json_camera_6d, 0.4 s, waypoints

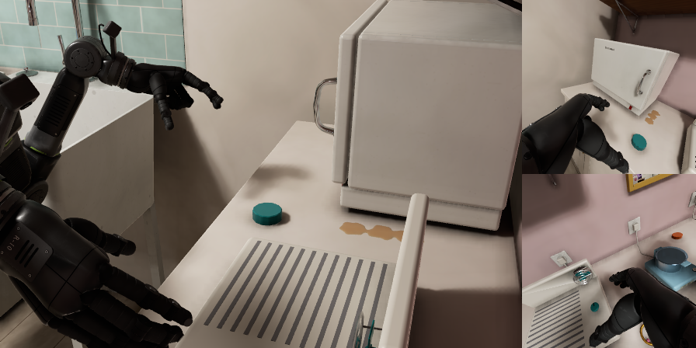R -107 103 539, 59 36 72, 55 48 -68, 96, tips 15 -12 123, 21 106 124, 4 106 125, -13 107 122, -28 104 102. L -128 -117 1067, 60 79 -14, -70 44 -57, 96, tips 15 12 123, 24 -105 124, 6 -106 125, -10 -40 67, -21 -39 59. Camera 533, 0 -90 -43
{"right": {"position": [-0.107, 0.103, 0.539], "rotation": [0.594, -0.801, -0.081, 0.551, 0.477, -0.685], "gripper": 0.096, "thumb": [0.015, -0.012, 0.123], "index": [0.021, 0.106, 0.124], "middle": [0.004, 0.106, 0.125], "ring": [-0.013, 0.107, 0.122], "little": [-0.028, 0.104, 0.102]}, "left": {"position": [-0.128, -0.117, 1.067], "rotation": [0.387, -0.438, -0.812, -0.697, 0.438, -0.568], "gripper": 0.096, "thumb": [0.015, 0.012, 0.123], "index": [0.024, -0.105, 0.124], "middle": [0.006, -0.106, 0.125], "ring": [-0.010, -0.040, 0.067], "little": [-0.021, -0.039, 0.059]}}

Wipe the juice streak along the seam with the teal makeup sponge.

{"right": {"position": [-0.108, 0.103, 0.539], "rotation": [0.595, -0.800, -0.082, 0.549, 0.479, -0.685], "gripper": 0.096, "thumb": [0.015, -0.012, 0.123], "index": [0.021, 0.106, 0.124], "middle": [0.004, 0.106, 0.125], "ring": [-0.013, 0.107, 0.122], "little": [-0.028, 0.104, 0.102]}, "left": {"position": [-0.129, -0.118, 1.067], "rotation": [0.388, -0.436, -0.812, -0.696, 0.439, -0.569], "gripper": 0.096, "thumb": [0.015, 0.012, 0.123], "index": [0.024, -0.106, 0.124], "middle": [0.005, -0.106, 0.125], "ring": [-0.010, -0.040, 0.066], "little": [-0.021, -0.039, 0.059]}}
